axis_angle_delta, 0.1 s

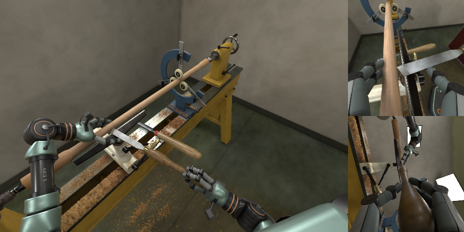R 350 -137 1115, 74 66 15, -7 -15 99, 12, tips 0 -15 143, 12 13 145, -12 15 145. L 602 97 1136, 30 -73 -62, -94 -35 -5, 90, tips 0 54 145, 12 -53 146, -12 -54 147. Base. Head -17 46. Camera 129 -24 1659, 66 -20 -72, -29 -96 0

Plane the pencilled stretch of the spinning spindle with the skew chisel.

right position: 0.1 0.0 0.0; rotation: 0.61 -0.63 -0.49 0.1; gripper: 0.0; thumb: 0.0 1.9 -0.9; index: 0.0 -1.3 -0.5; middle: 0.0 -2.0 -1.0
left position: -0.1 -0.2 -0.3; rotation: -0.11 0.98 -0.15 0.9; gripper: 7.5; thumb: 0.0 0.1 0.0; index: 0.0 0.2 0.1; middle: 0.0 0.9 0.1
base: 0.0 0.0 0.0
